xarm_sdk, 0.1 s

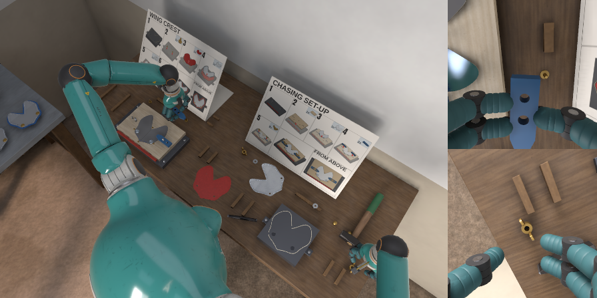R 479 -349 109, 0 0 -100, 11 99 0, 34, tips 0 -26 145, 12 25 146, -12 25 146. L 332 487 96, 0 -2 -100, 99 15 0, 16, tips 0 18 128, 12 -15 130, -12 -15 130. Base. Camera 32 -259 1266, 26 39 -88, 80 -60 -2
right.set_servo_cartesian([478.6, -349.4, 109.4, 179.9, 0.1, 173.9])
right.set_gripper_position(228)
right.move_thumb(0.0, -26.0, 145.5)
right.move_index(11.5, 24.9, 146.4)
right.move_middle(-11.5, 24.9, 146.4)
left.set_servo_cartesian([331.7, 487.1, 96.1, 179.9, 1.0, 98.4])
left.set_gripper_position(106)
left.move_thumb(0.0, 17.7, 128.4)
left.move_index(11.5, -15.2, 130.0)
left.move_middle(-11.5, -15.1, 129.9)
base.move(0.0, 0.0, 0.0)

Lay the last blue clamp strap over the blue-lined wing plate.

right.set_servo_cartesian([478.8, -349.5, 108.8, 180.0, 0.1, 173.9])
right.set_gripper_position(230)
right.move_thumb(0.0, -25.8, 145.5)
right.move_index(11.5, 24.6, 146.5)
right.move_middle(-11.5, 24.6, 146.5)
left.set_servo_cartesian([286.2, 524.2, 97.2, 180.5, 1.0, 100.4])
left.set_gripper_position(9)
left.move_thumb(0.0, 2.0, 119.2)
left.move_index(11.5, -1.2, 122.0)
left.move_middle(-11.5, -1.2, 122.6)
